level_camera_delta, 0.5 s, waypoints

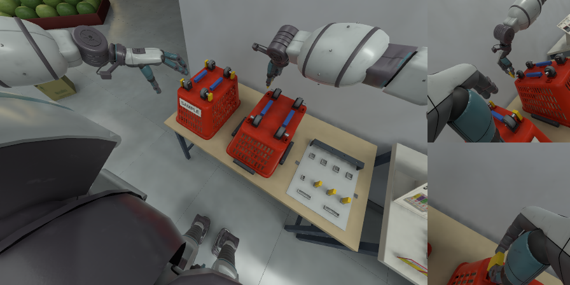R 293 483 636, 1 100 1, 62 -1 79, 9, tips 21 38 153, 23 79 154, 9 55 79. L -179 393 516, 40 91 14, -85 42 -32, 119, tips 21 14 152, 30 -130 154, 6 -130 154. Base. Camera 809, 0 87 49, 100 0 0

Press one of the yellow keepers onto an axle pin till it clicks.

R500520500501500500491t501513497i501488497m500500500 L500499500500500500500m500500500 B500500500
